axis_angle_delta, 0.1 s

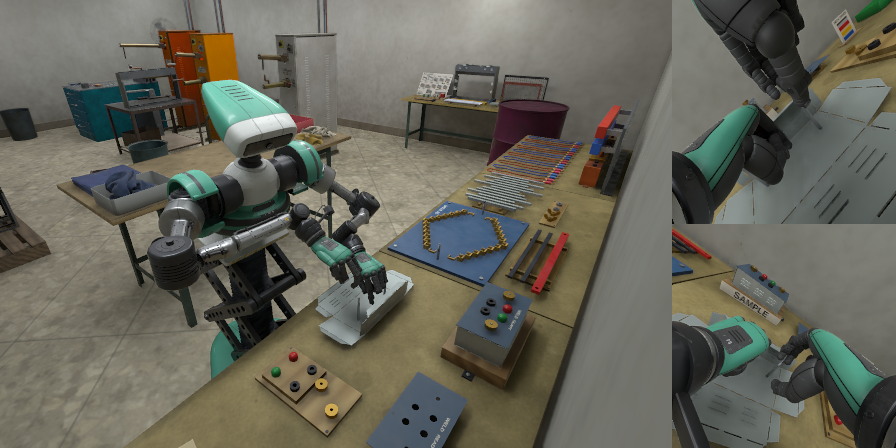R 505 -30 105, 27 8 -96, 96 2 27, 32, tips 15 23 124, 24 70 125, 6 70 125, -10 40 66, -21 39 60. L 549 21 30, 45 -15 -88, -82 33 -47, 0, tips 21 -44 80, 17 -48 124, 6 -44 75, -10 -40 66, -22 -39 60. Base. Camera 1019 -651 721, -59 65 -48, 75 66 -1

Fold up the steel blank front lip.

right position: -2.4 -0.3 -0.5; rotation: 0.03 -0.99 -0.10 9.5; gripper: 3.1; thumb: 0.0 0.0 0.0; index: 0.0 0.0 0.0; middle: 0.0 0.0 0.0; ring: 0.0 0.0 0.0; little: 0.0 0.0 0.0
left position: -0.3 0.2 0.0; rotation: 0.05 0.11 -0.99 9.6; thumb: 0.0 0.0 0.0; index: 0.0 0.2 0.0; middle: 0.0 0.0 0.0; ring: -0.1 0.0 0.1; little: 0.0 0.0 0.0
base: 0.0 0.0 0.0
